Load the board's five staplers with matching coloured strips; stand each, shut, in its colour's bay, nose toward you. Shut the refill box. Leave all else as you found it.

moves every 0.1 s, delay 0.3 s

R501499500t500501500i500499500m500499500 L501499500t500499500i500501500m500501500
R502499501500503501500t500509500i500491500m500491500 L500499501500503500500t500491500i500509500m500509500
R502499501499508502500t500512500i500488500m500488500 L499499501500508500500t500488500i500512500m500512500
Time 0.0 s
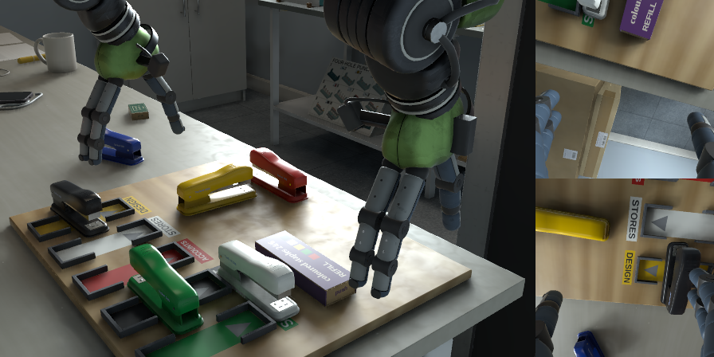C523 R453574453500600500433500426126t500425646i512574647m488574647e511488482 L534573378500600500567500574126t500575645i512426647m488426647e592487407

R504499503497517503500t500511500i500489500m500489500 L495500503500517500500t500489500i500511500m500511500
R505498504496528505500t500510499i500490499m500490499 L492500504500527501500t500489500i500511500m500511500
R506498505496537505500t500503500i500501500m500501500 L488499506499536501500t500489500i500511500m500511500
R506498505497542502500t500509501i500493501m500493501 L486499506499542501500t500489500i500511500m500511500
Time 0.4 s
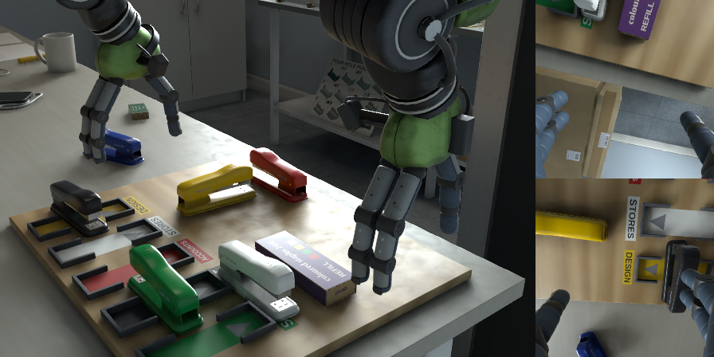C523 R453573453499600499429499429112t500435646i512564647m488564647e512488482 L533573378500600500571500571112t500566646i512436647m488436647e591486407

R506498505498545498500t500503500i500496500m500496500 L485499507499545501500t500489500i500511500m500511500
R506498505500546495500t500504499i500497499m500497499 L485499507500547500500t500489500i500511500m500511500
R506498504501547494500i500498499m500498499 L485499507500547500500t500489500i500511500m500511500
R506498505501547494500t500508500i500495500m500495500 L485499507500547500500t500489500i500511500m500511500
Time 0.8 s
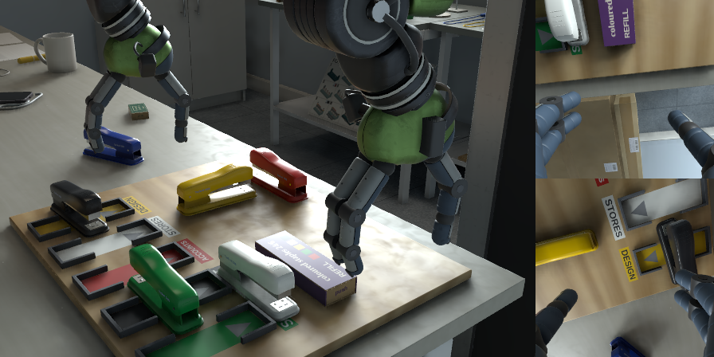C523 R455573455494600497407493464097t500443646i512558647m488558647e516490487 L529574380499600500593501537087t500553646i512448647m488448647e586484408

R507498505500547496500t500520500i500484501m500484501 L485499506500547501500t500489500i500512500m500512500
R507498505500548498500t500499500i500499500m500499500 L485499507500547501500t500488500i500512500m500512500
R508498505500548500500 L486499507500547501500t500495499i500504499m500504499
R508497505500548500500 L485499507500546501500t500484496i500512497m500512497
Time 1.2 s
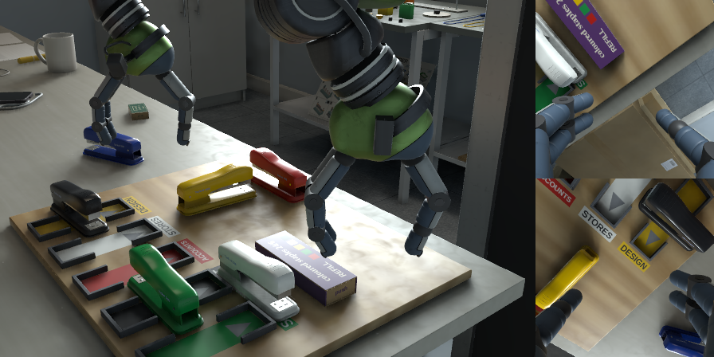C523 R456573456499600500401499517087t500449645i512552647m488552647e516491490 L523574382499600500599501484061t500540646i512461647m488461647e582483411

R507498505500547500500 L486499506500546501500t500495499i500504499m500504499
R507498505500545500500 L485499506500546501500t500487497i500510498m500510498
R506499504500538500500 L485499506500547501500t500505502i500498502m500498502
R505498503500529500500 L485499506500547500500
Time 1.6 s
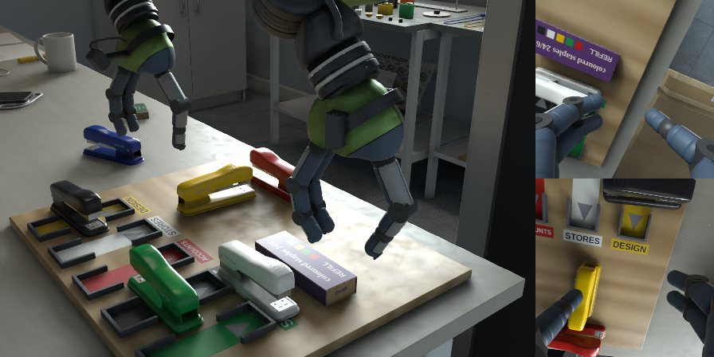C523 R458573458500600500425500566088t500447645i512552647m488552647e523494495 L518574384498600502576502435037t500526644i512473645m488473645e583484416

R504499502499518501500 L485499506500547500500
R502499501 L485499506501546501500i500498500m500498500
L485500506501546501500
R501499500500501500500 L485500507501547501500
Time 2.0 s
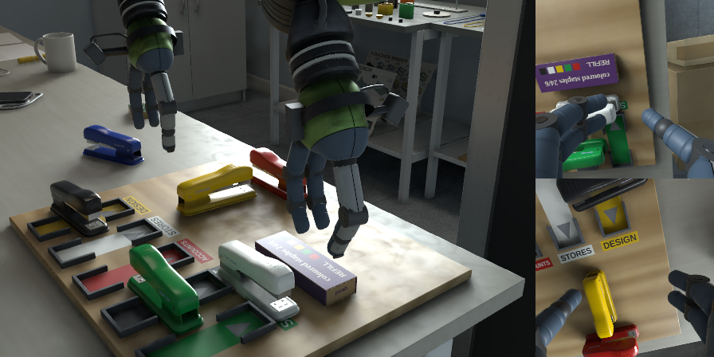C523 R460572459501600500458500591090t500446645i512552647m488552647e532496499 L513573386499600503532503405037t500528645i512473647m488473647e586486419

L485499506500547500500
L485499506500547500500
L485498506500545501500
L486499506501543501500
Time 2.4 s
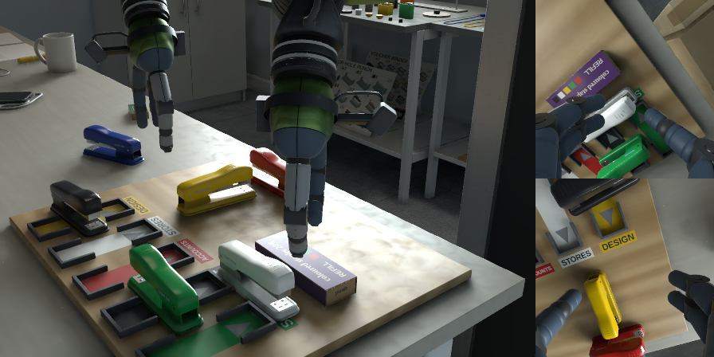C523 R460572459500600500463500593090t500446645i512552647m488552647e534496499 L507574388501600504479505402040t500529646i512472647m488472647e590488421

L488499504500537501500
L491499503500528500500
L495499501500518500500
hold
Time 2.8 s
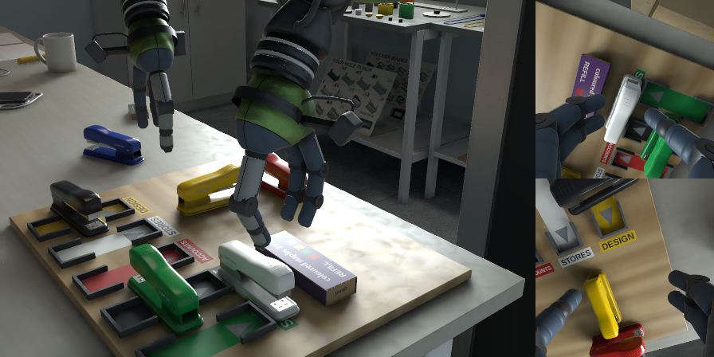C523 R460572459500600500463500593090t500446645i512552647m488552647e534496499 L502573390503600504438505422040t500529646i512472646m488472646e591489420

hold
hold
hold
hold
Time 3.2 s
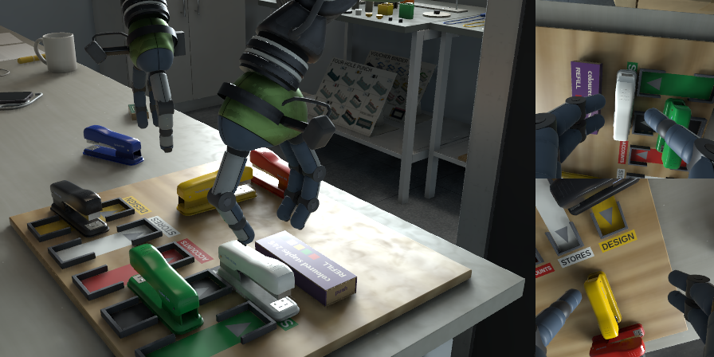C523 R460572459500600500463500593090t500446645i512552647m488552647e534496499 L500573391505600503420505440040t500529646i512472646m488472646e591489420

hold
hold
R502498500 L503499501
hold
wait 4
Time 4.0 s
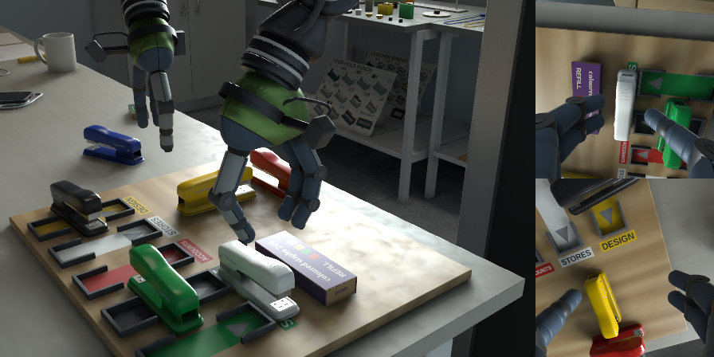C523 R460572459500600500463500593090t500446645i512552647m488552647e534496499 L500573391504600503420505441040t500529646i512472646m488472646e591489420

R502499497500499500500 L503499498 B500500498
R504499493 L506499494500499500500 B500499495
R505499488500498500500 L510499491500498500500 B500498491
R506499484500497500500 L513499487500497500500 B500497487
R507499479500496500500 L516500484500496500500 B500496484
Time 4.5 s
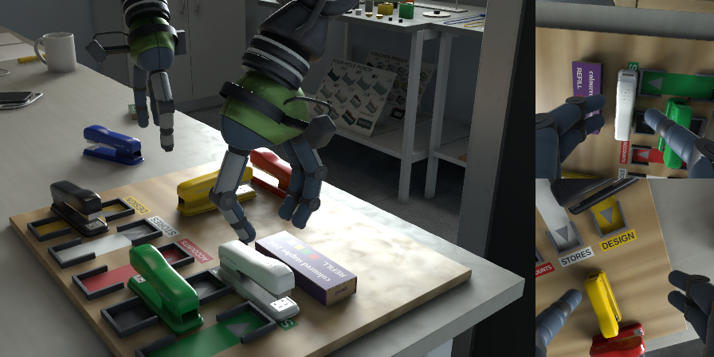C523 R460572459500600500463500593090t500446645i512552647m488552647e535496500 L500573391504600503420505441040t500529646i512472646m488472646e592489420

R508499476500496500500 L518499481500495501500 B500495482
R509499472500495500500 L521500480500495500500 B500495480
R510499470500495500500 L523500478500495500500 B500495479
R511499468500494501500 L524499477500495500500 B500495478
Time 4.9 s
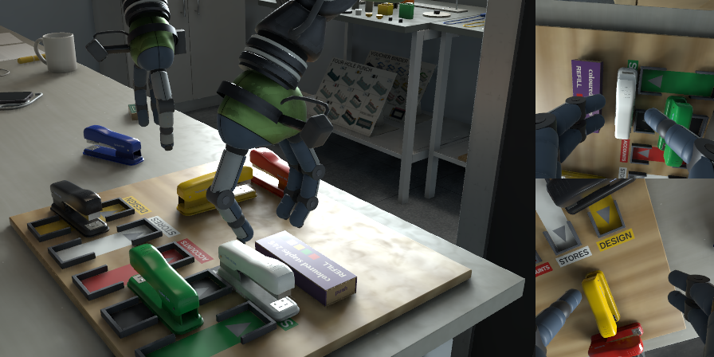C523 R460572460500600500464500593090t500446645i512552647m488552647e534496502 L499573392504600503419506441040t500529646i512472646m488472646e591490420

R511499468500494500500 L524499476500494500500 B499495478
R511499469499494500500 L523499476500494500500 B499495478
R510499470499495500500 L523499477499495500500 B500495480
R509499473499495500500 L521499479499495500500 B500496481
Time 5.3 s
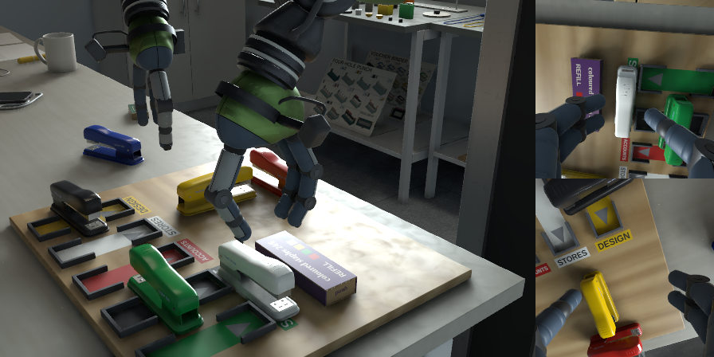C523 R460572461500600501464499593090t500446645i512552647m488552647e533496506 L499573392504600503419505442040t500529646i512472646m488472646e591492421

R507500475500496500500 L519500481500496500500 B500496484
R507499479500496500500 L515500483500496500500 B500497486
R506499483 L513500487 B500497490
R505499488 L509499491500498500500 B500499493
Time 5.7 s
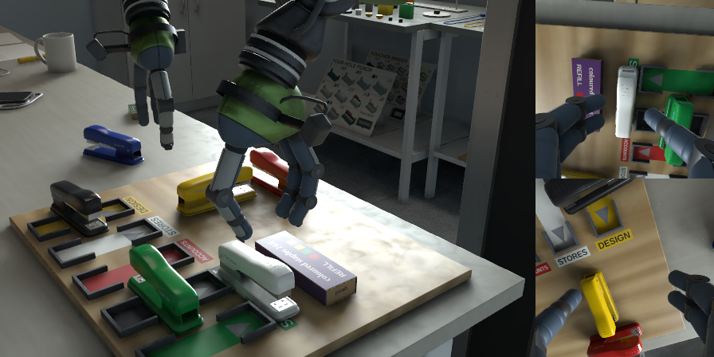C523 R460572461500600500464500593090t500446645i512552647m488552647e531496509 L499573392504600503419505441040t500529646i512472646m488472646e592494423

L506499496
L503499498
hold
hold
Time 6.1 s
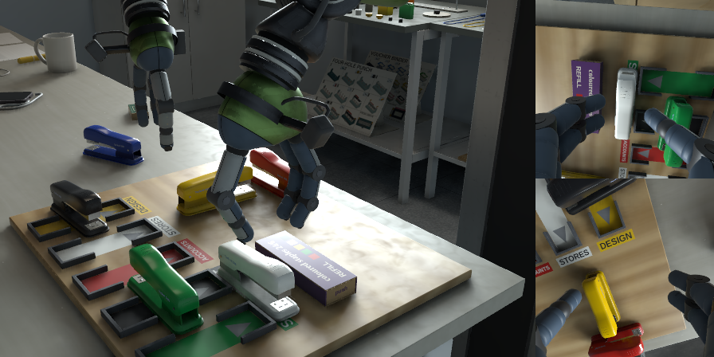C523 R460572460500600500464500593090t500446645i512552647m488552647e530495510 L500573391504600503419505441040t500529646i512472646m488472646e592494423

hold
hold
hold
hold
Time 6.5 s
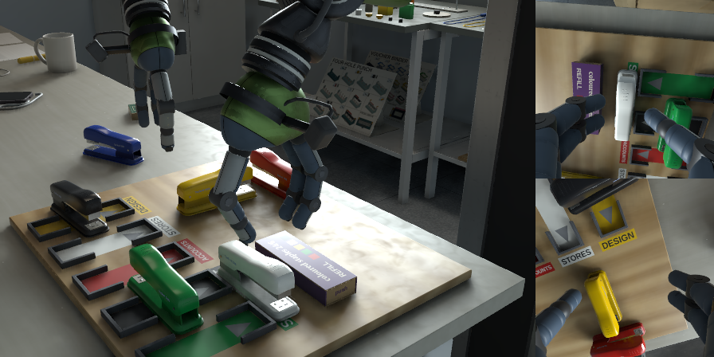C523 R460572459500600500464500593090t500446645i512552647m488552647e531495510 L500573391504600503420505441040t500529646i512472646m488472646e592494423

Re500505500 Le500505500
R501498500e501509500 L501499500e501509500
Re502512501 Le502512501
R501498500e502514501 L501498500e502514501
Re502515501 Le502516501
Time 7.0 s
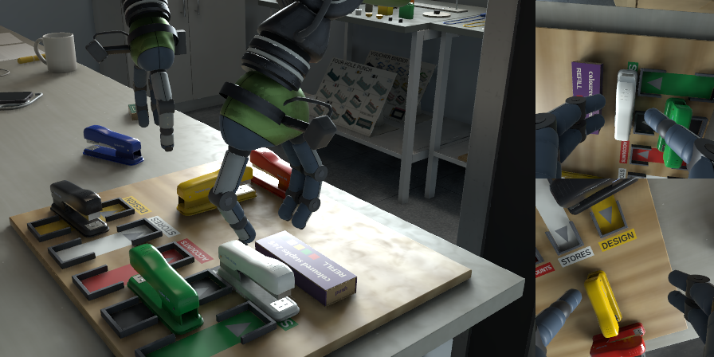C523 R460572459500600500464500593090t500446645i512552647m488552647e531495510 L500573391504600503420505441040t500529646i512472646m488472646e592495423

Re502518501 Le502518501
Re502520501 Le502520501
Re501522501 Le502522501
Re501523500 Le502524500
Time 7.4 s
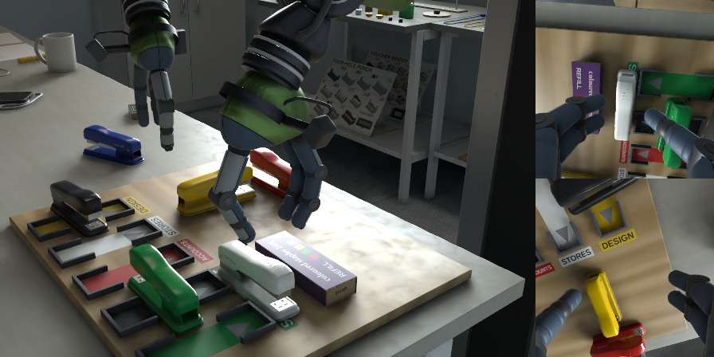C523 R460572459500600500464500593090t500446645i512552647m488552647e532500511 L500573391504600503420505441040t500529646i512472646m488472646e593499423

Re500525500 Le501525500
Re500526500 Le501526500
Re499527500 Le500527500
Re499527499 Le499527500
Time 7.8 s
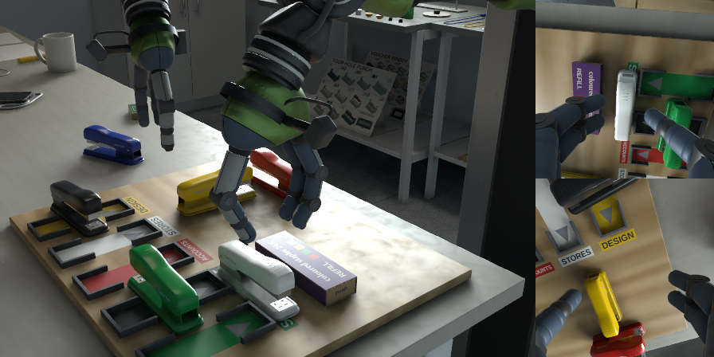C523 R460572459500600500464500593090t500446645i512552647m488552647e532507511 L500573391504600503420505441040t500529646i512472646m488472646e595506424

Re498527499 Le499527500
Re497527499 Le498527499
Re497527499 Le497527499
Re496527498 Le496527499
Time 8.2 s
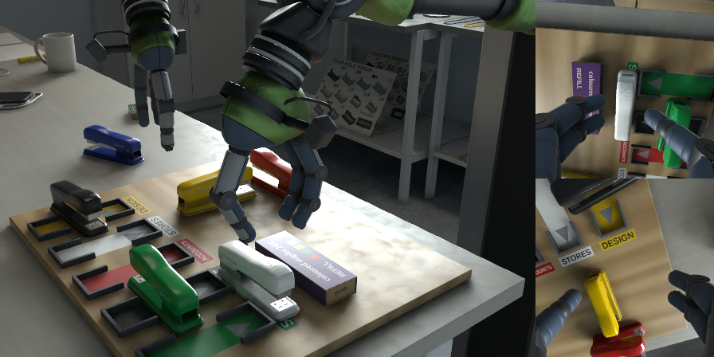C523 R460572459500600500464500593090t500446645i512552647m488552647e533516511 L500573391504600503420505441040t500529646i512472646m488472646e595515424

Re495527498 Le496527499
Re495527498 Le495527499
Re494527497 Le494526498
Re494526497 Le494526498
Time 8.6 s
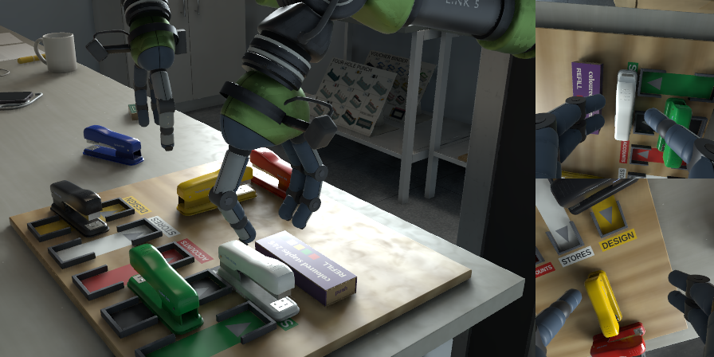C523 R460572459500600500464500593090t500446645i512552647m488552647e532525511 L500573391504600503420505441040t500529646i512472646m488472646e595524424

Re493526497 Le494525498
Re493525497 Le493525498
Re492525496 Le492525498
Re492524496 Le492523498
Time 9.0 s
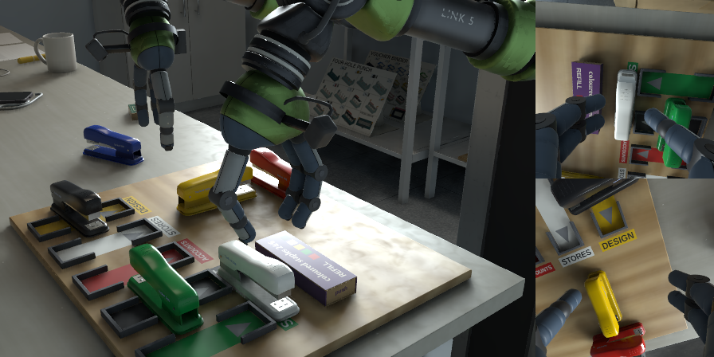C523 R460572459500600500464500593090t500446645i512552647m488552647e531534510 L500573391504600503420505441040t500529646i512472646m488472646e593533423

Re492520497 Le493520498
R501500500e493517497 Le493517498
Re494513497 Le494513498
Re495511498 Le495511499
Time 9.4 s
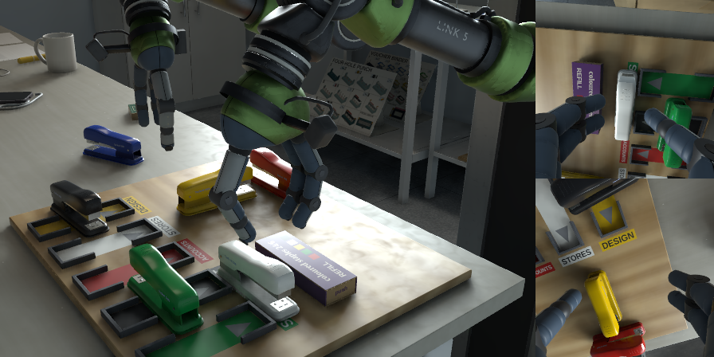C523 R460572459500600500464500593090t500446645i512552647m488552647e529542510 L500573391504600503420505441040t500529646i512472646m488472646e591542423

R501500500 L501500500
Re497506499 Le497506499
hold
hold
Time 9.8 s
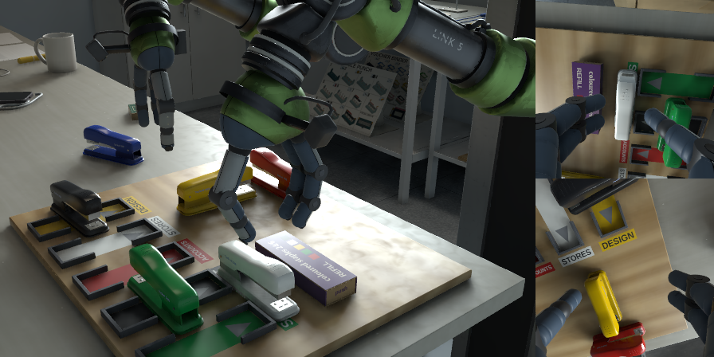C523 R460572459500600500464500593090t500446645i512552647m488552647e527547509 L500573391504600503420505441040t500529646i512472646m488472646e590547422

hold
hold
L501504501
L502508502500499500500
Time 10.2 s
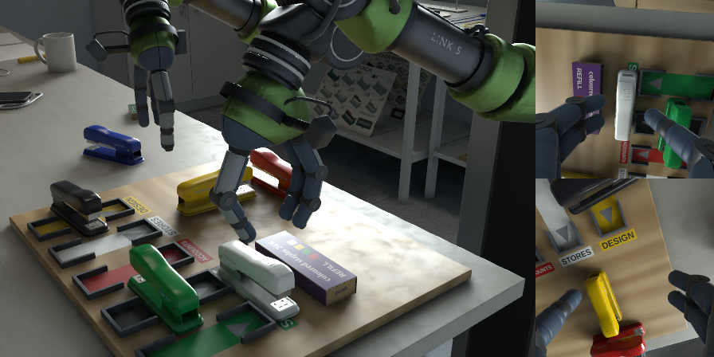C523 R460572459500600500464500593090t500446645i512552647m488552647e527549508 L500573391504600503420505441040t500529646i512472646m488472646e589548422

L502511502
L502511502
L502508501
hold
hold
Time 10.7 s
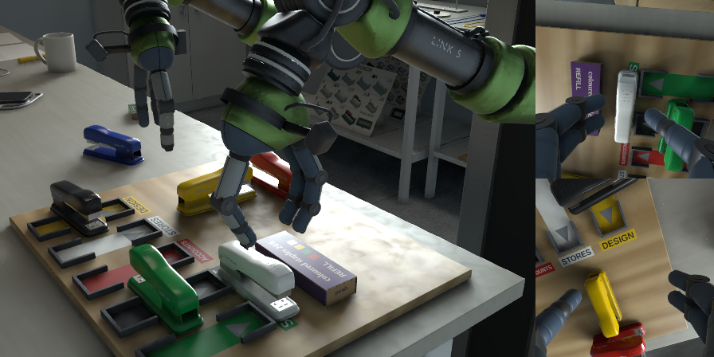C523 R460572459500600500464500593090t500446645i512552647m488552647e527549508 L500575391504600503420505440040t500529646i512472646m488472646e590548423

hold
hold
L501505500
L501510500500499500500
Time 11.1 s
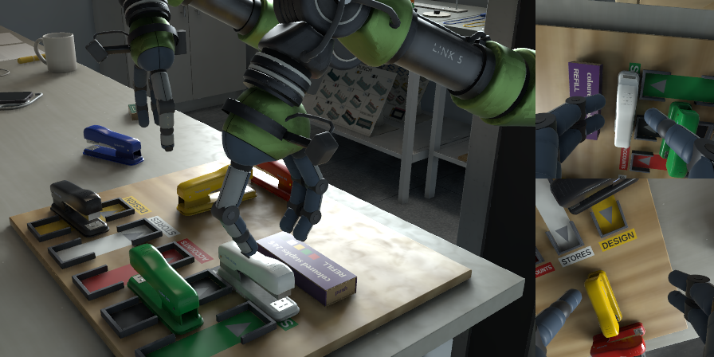C523 R460572459500600500464500593090t500446645i512552647m488552647e527549508 L500577391504600503420506440040t500529646i512472646m488472646e591549423

L501519500
L501525501
L500525501
L500520500499500501500
L501512500
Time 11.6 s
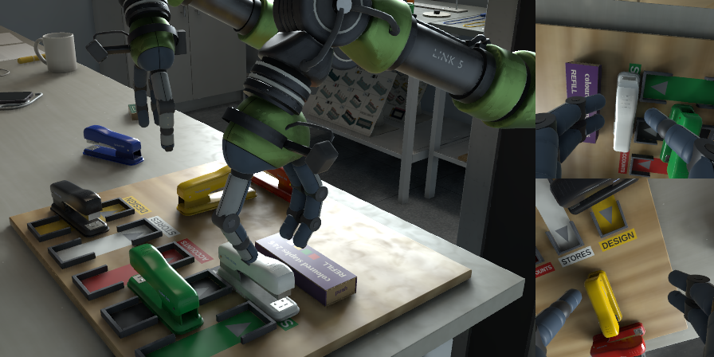C523 R460572459500600500464500593090t500446645i512552647m488552647e527549508 L500580391505600503420506440040t500529646i512472646m488472646e591549423

hold
hold
hold
hold
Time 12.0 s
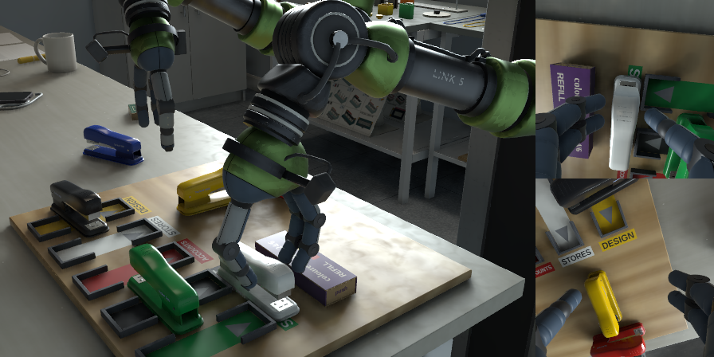C523 R460572459500600500464500593090t500446645i512552647m488552647e527549508 L500587391504600503421505439040t500529646i512472646m488472646e593549424

hold
hold
L500499500
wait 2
Lt500495500i500505500m500505500
hold
Lt500495500
Lt500495500i500505500m500505500
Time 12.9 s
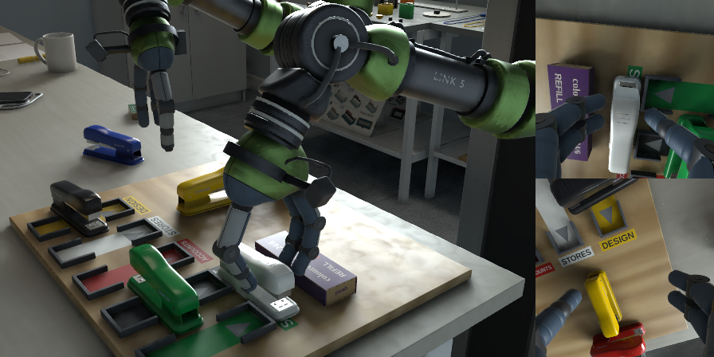C523 R460572459500600500464500593090t500446645i512552647m488552647e527549508 L500588391504600503421505439040t500529646i512472646m488472646e593549424

Lt500495500i500505500m500505500
Lt500495500i500505500m500505500
Lt500495500i500505500m500505500
Lt500496498i500502499m500503499
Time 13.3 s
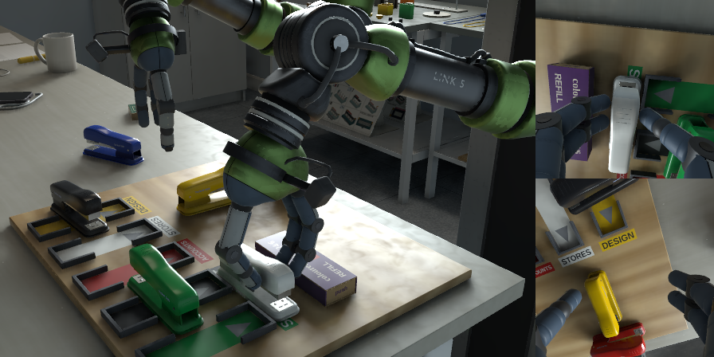C523 R460572459500600500464500593090t500446645i512552647m488552647e527549508 L500588391504600503421505439028t500523646i512478646m488478646e593549424

Lt500488495i500509497m500509497
Lt500480491i500515494m500515494
Lt500478490i500517493m500517493
hold
L501496501t500480491i500517494
L502491501
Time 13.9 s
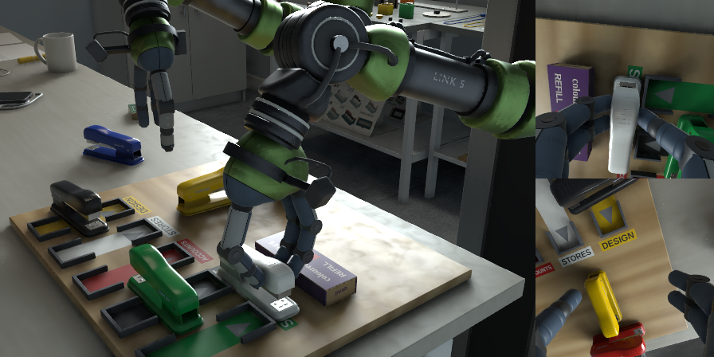C523 R460572459500600500464500593090t500446645i512552647m488552647e527549508 L500588391504600503421505439020t500518645i512481646m488481646e593549424

L508483506
L517475513
L530472523501500500500
L541474531
L549483537502500501500
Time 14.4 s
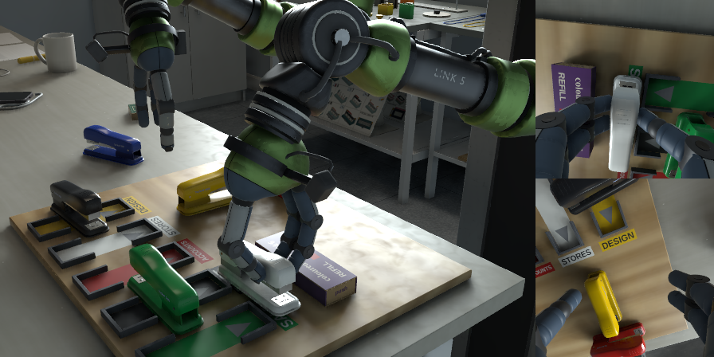C523 R460572459500600500464500593090t500446645i512552647m488552647e527549508 L501586392504600503421505439020t500518644i512481646m488481646e594549424

L553494540
L552505539
L547514535501500500500
L537517528
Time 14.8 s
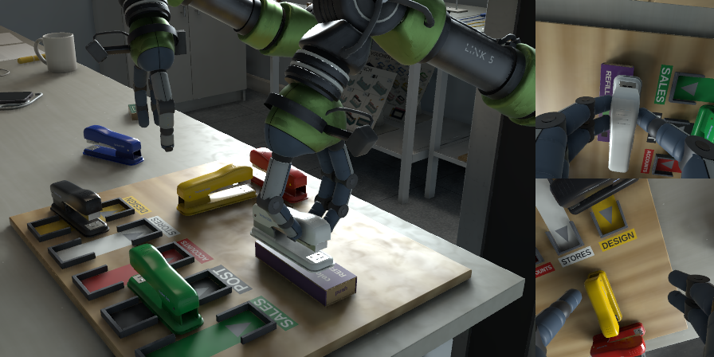C523 R460572459500600500464500593090t500446645i512552647m488552647e527549509 L510578399503600503421505439020t500518644i512481646m488481646e603551427

L527515520501500500500
L517510513
L509505507
L504502503501500500500
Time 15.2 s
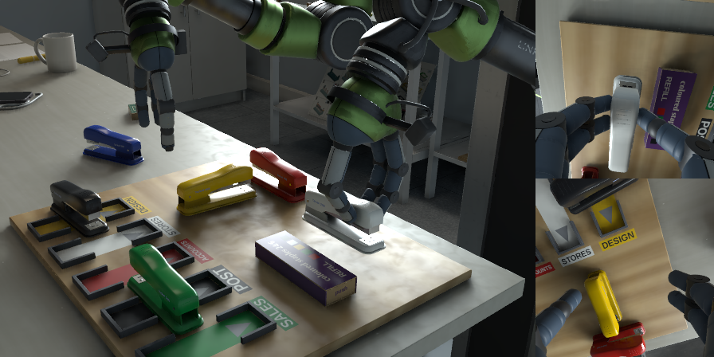C523 R461572459500600500464500593090t500446645i512552647m488552647e527549508 L528581413502600504421504439020t500518644i512481646m488481646e622552430

hold
hold
hold
L501502500
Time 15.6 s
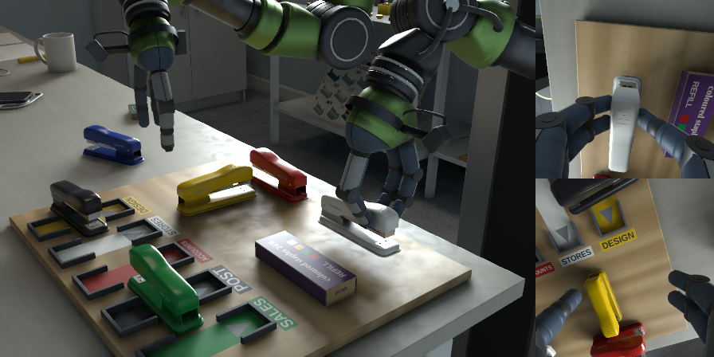C523 R460572459500600500464500593090t500446645i512552647m488552647e527549508 L532584416502600505420505440020t500518644i512481646m488481646e627551430

L501505500
L502508499
L501509500
L501509500
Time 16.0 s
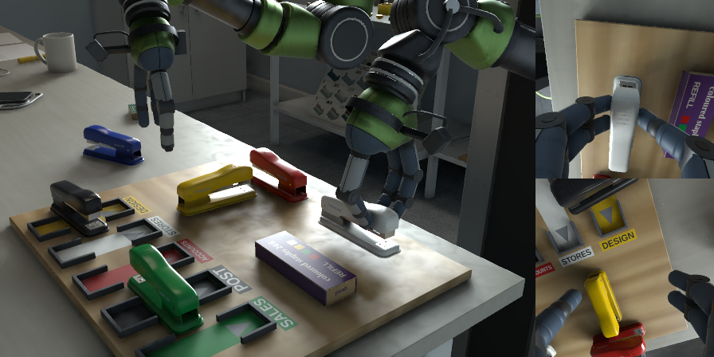C523 R460572459500600500464500593090t500446645i512552647m488552647e527549508 L532584416502600505421505440020t500518644i512481646m488481646e627551431

L501507500
hold
hold
hold
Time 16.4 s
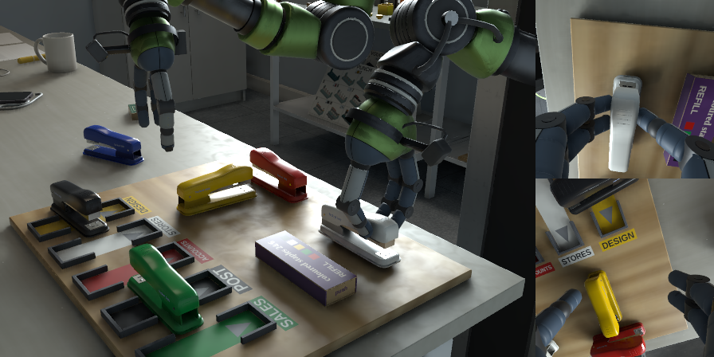C523 R460572459500600500464500593090t500446645i512552647m488552647e527549508 L532588416503600505421505440020t500518644i512481646m488481646e628551431

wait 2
L501500501t500490496i500509497m500509497
Lt500500501i500501500m500501500
Lt500501500i500499500m500498500
Lt500502500i500497500m500497500
Lt500503499i500496500m500496500
Lt500508500i500492500m500492500
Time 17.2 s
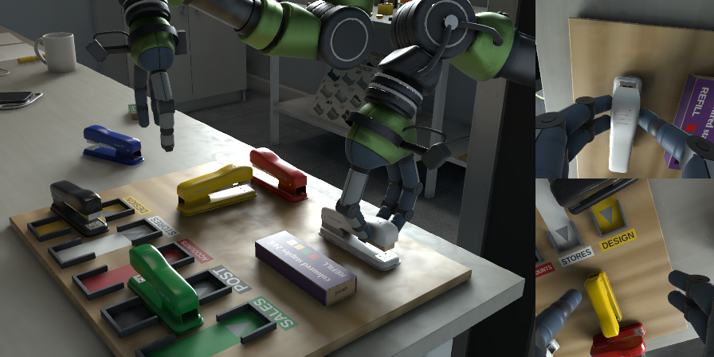C523 R460572459500600500464500593090t500446645i512552647m488552647e527549508 L532588416503600505421505440021t500519645i512481646m488481646e628551431

L501500500t500515500i500487500m500487500
hold
hold
hold
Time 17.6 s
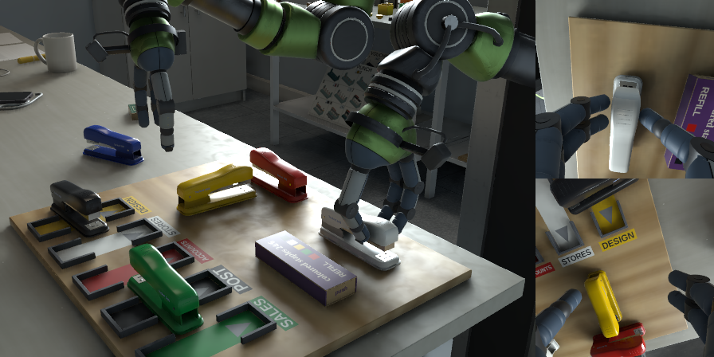C523 R460572459500600500464500593090t500446645i512552647m488552647e527549508 L532588416502600505421505440030t500523645i512477646m488476646e628551431

Li500498500
hold
L500497500
L500492500
L494485498
L485479494499500500500
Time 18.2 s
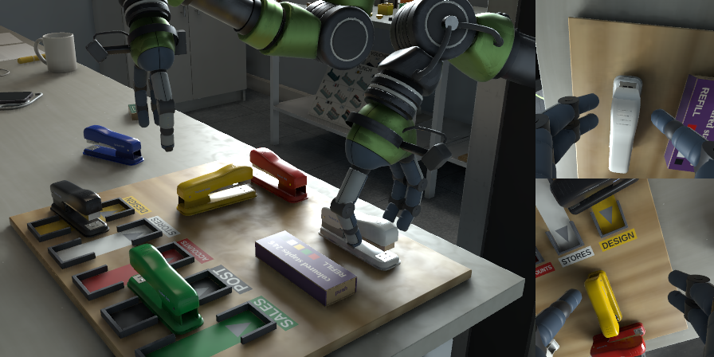C523 R460572459500600500464500593090t500446645i512552647m488552647e527549508 L532588416502600505420505440054t500536645i512465646m488465646e628551431

L471478488498501500500
L456481483498501501500
L451490481498501501500
L453501482498501501500
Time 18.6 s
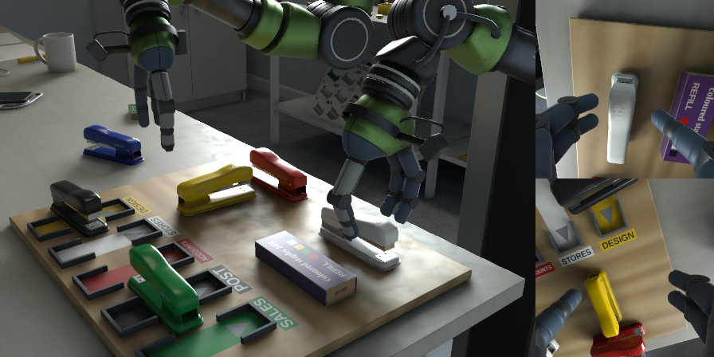C523 R461572459500600500464500593090t500446645i512552647m488552647e527549508 L530585415502600505421505439054t500536645i512465646m488465646e625551431

L465509486498501501500
L480514491498501501500
L492512496
hold
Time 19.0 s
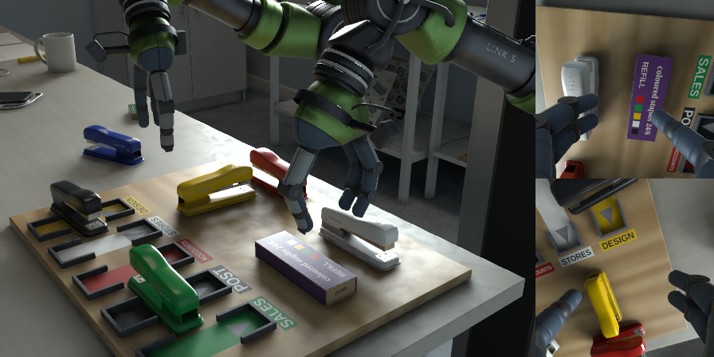C523 R460572459500600500464500593090t500446645i512552647m488552647e527549508 L515581409502600503420503440054t500536645i512465646m488465646e609552429

L500503500
hold
hold
hold
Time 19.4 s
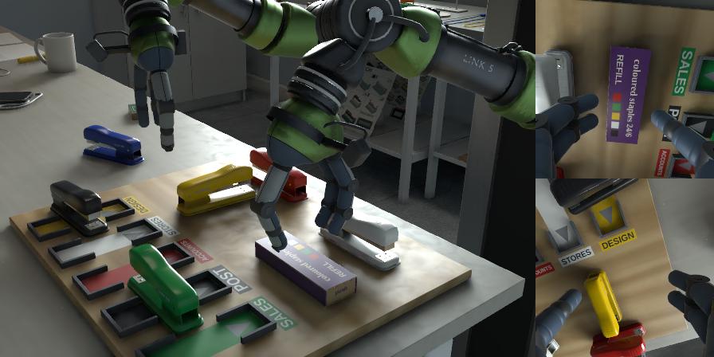C523 R460572459500600500464500593090t500446645i512552647m488552647e527549508 L510584407502600501419502441054t500536645i512465646m488465646e606551428

L502504501
L502509501
L502518500
L501524500
